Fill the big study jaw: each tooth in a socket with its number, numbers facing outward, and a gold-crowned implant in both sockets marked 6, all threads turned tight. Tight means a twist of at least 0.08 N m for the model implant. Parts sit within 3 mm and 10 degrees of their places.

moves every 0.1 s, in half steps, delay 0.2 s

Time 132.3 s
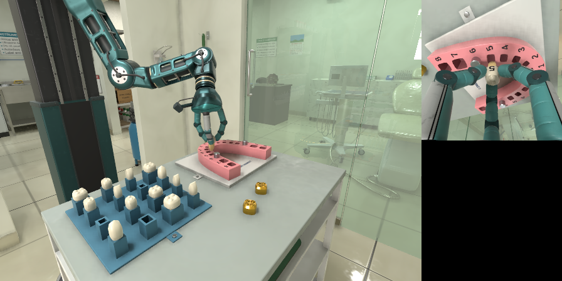C519 R499554419510599506511493599020t500483653i517510652m484509652e430504440

hold
hold
R500502497498498501500
R502506496498494504500
R502508499
R502510499501498502500
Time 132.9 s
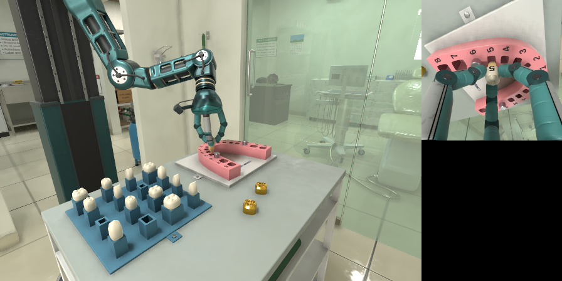C519 R499555419509599505509494599020t500483653i517510652m484509652e431503440

R500512500
R500510500i488492494
R498510501i488492494
R498512501i488492494
R500512500i488492494
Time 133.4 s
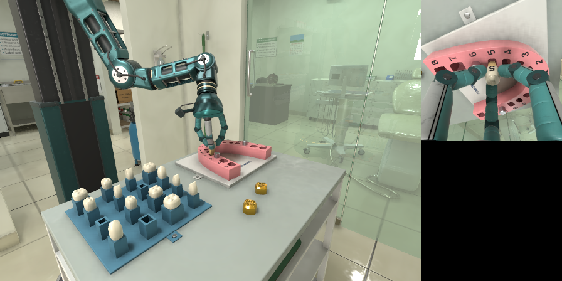C519 R499558419508599506508493599020t500483653i517510652m484509652e431503439

R500510500i488492494
R500510500i488492494
R500512500i488492494
R500512500i488491494
R500510500i488491494
